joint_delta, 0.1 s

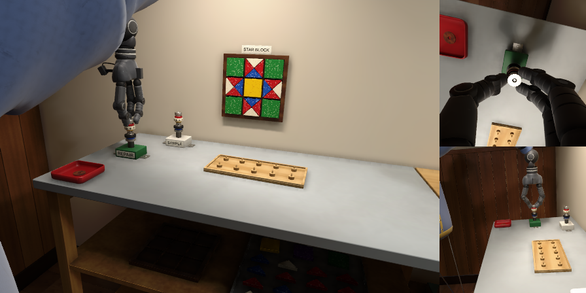R joints 119 -11 -102 88 -73 29 160, 619 331 125, -1 0 -100, 87 50 -1, 14, tips 0 -19 177, 15 19 178, -15 16 177. Torso joints 464. Camera 105 -457 331, 74 60 -31, 64 -77 3

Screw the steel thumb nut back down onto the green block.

R512499487507520506380506t500497500i500504500m500504500
